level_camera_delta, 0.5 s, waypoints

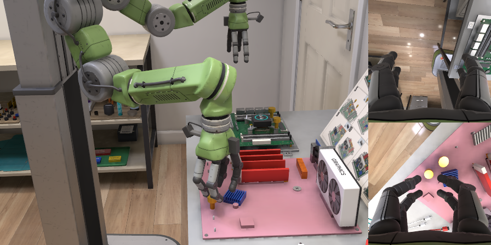R 55 530 822, 3 100 -1, 64 -1 77, 31, tips 18 -24 146, 18 24 146, -18 24 146, -18 -24 147. L 173 420 1533, 0 100 0, 6 0 -100, 126, tips 18 74 147, 18 -74 147, -18 -74 147, -18 74 147. Base. Camera 588, -2 41 91, 100 4 0

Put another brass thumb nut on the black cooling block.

R499523499501500503499t500500500i500500500m500500500r500500499 L500500500 B500500500
